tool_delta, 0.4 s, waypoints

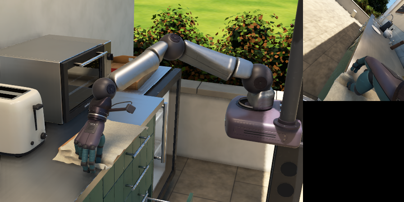R -156 609 1054, 1 100 3, -32 3 -95, 36, tips 15 21 124, 23 73 125, 7 73 125, -10 41 63, -21 39 59. Camera 1535, 1 35 94, 100 -3 0

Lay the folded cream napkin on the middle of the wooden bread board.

R500509499500500500501t500499500i500500500m500499500r500500502l501500500
